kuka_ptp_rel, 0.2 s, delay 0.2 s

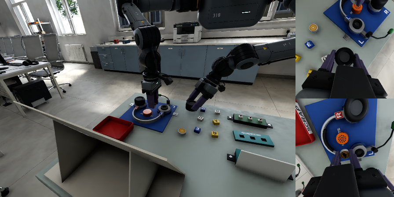R joints 90 53 -117 94 -63 -2 -125, 473 -349 79, 0 0 -100, -97 24 0, 30. L joints 53 10 -86 89 -43 -33 72, 410 -170 51, 20 -54 -82, -94 -35 0, 58. Torso joints 484. Base. Camera 992 -205 412, -83 -27 -49, -26 96 -8

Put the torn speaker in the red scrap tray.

R: PTP_REL {A1 -0.77, A2 -3.86, A3 -1.17, A4 -12.73, A5 0.42, A6 6.06, A7 -6.06}
R: GRIP(20.8)
L: GRIP(48.0)
